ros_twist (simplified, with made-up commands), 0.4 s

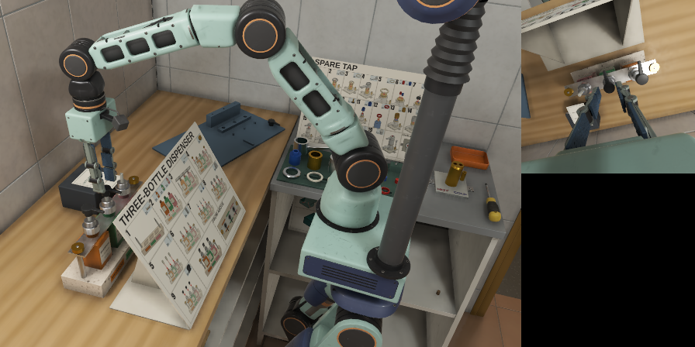R 566 172 1075, -3 0 -100, -6 100 0, 36. Base. Camera -11 902 1722, 23 -79 -57, -95 -32 7

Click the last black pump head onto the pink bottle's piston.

twist: {linear: {x: 0.001, y: -0.180, z: 0.018}, angular: {x: 0.00, y: -0.03, z: -0.05}}
gripper: {position: 0.036}
cmd_vel: {linear: {x: 0.000, y: 0.000}, angular: {z: 0.000}}
